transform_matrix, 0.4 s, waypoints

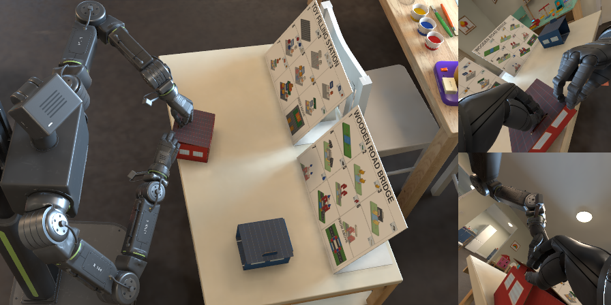R 353 217 102, 21 86 -47, 20 43 88, 8, tips 11 28 104, 20 46 103, 5 52 104, -9 34 51, -19 34 46. L 386 273 112, -5 -2 -100, -94 34 4, 0, tips 12 -39 102, 19 -44 105, 3 -43 105, -11 -42 102, -23 -44 91. Base. Camera 437 -871 1680, 6 55 -83, 100 0 7
right matrix: -0.956 0.202 0.214 0.353 0.283 0.433 0.856 0.217 0.081 0.878 -0.471 0.102; gripper: 0.008; thumb: 0.011 0.028 0.104; index: 0.020 0.046 0.103; middle: 0.005 0.052 0.104; ring: -0.009 0.034 0.051; little: -0.019 0.034 0.046
left matrix: -0.335 -0.941 -0.053 0.386 -0.942 0.336 -0.020 0.273 0.037 0.044 -0.998 0.112; gripper: 0.000; thumb: 0.012 -0.039 0.102; index: 0.019 -0.044 0.105; middle: 0.003 -0.043 0.105; ring: -0.011 -0.042 0.102; little: -0.023 -0.044 0.091
base: 0.000 0.000 0.000

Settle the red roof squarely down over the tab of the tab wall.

right matrix: -0.947 0.159 0.278 0.355 0.319 0.379 0.869 0.168 0.033 0.912 -0.409 0.084; gripper: 0.012; thumb: 0.012 0.027 0.104; index: 0.020 0.051 0.105; middle: 0.006 0.052 0.105; ring: -0.009 0.034 0.055; little: -0.018 0.033 0.049
left matrix: -0.334 -0.941 -0.053 0.386 -0.942 0.336 -0.020 0.272 0.036 0.044 -0.998 0.112; thumb: 0.018 -0.075 0.078; index: 0.016 -0.021 0.092; middle: 0.004 -0.032 0.099
